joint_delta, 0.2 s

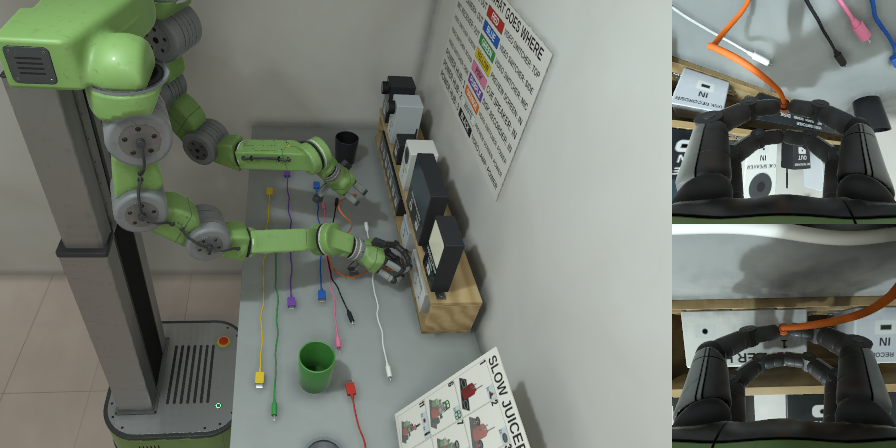R joints -16 -8 40 46 -45 -21 -29, 682 -87 52, 92 1 -40, -1 100 0, 6, tips 18 -11 130, 18 11 131, -18 5 132, -18 -5 132. L joints -25 -17 50 74 -2 -101 -3, 555 132 122, 53 36 -76, -56 83 0, 6, tips 19 11 130, 18 -11 130, -18 -6 129, -18 6 129. Torso joints 809. Base. Camera 320 -1017 1070, 12 73 -68, 99 -8 9

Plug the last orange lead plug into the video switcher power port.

R501507495500495503504494t501517488i500473479m500472475r500528475 L500501499499500501500494t500493496i500511494m500509494r500491494 B500500500
